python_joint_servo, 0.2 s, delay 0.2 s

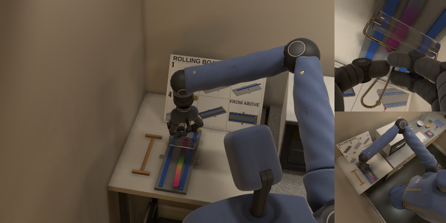R joints 117 6 -121 94 -65 8 82, 838 63 75, 28 -9 -96, -5 99 -11, 0, tips 0 -12 159, 15 5 158, -15 11 161. Torso joints 636. Base. Camera -790 327 1527, 77 -9 -63, -12 -99 0
arm.servo_j([2.043, 0.113, -2.110, 1.645, -1.135, 0.143, 1.432])
arm.gripper.move(0.000)
arm.move_thumb(0.000, -0.012, 0.159)
arm.move_index(0.015, 0.005, 0.158)
arm.move_middle(-0.015, 0.011, 0.161)
torso.move(0.636)
base.move(0.000, 0.000, 0.000)

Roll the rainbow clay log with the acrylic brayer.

arm.servo_j([2.032, 0.131, -2.106, 1.535, -1.133, 0.287, 1.323])
arm.move_thumb(0.000, -0.009, 0.157)
arm.move_index(0.015, 0.006, 0.160)
arm.move_middle(-0.015, 0.006, 0.159)
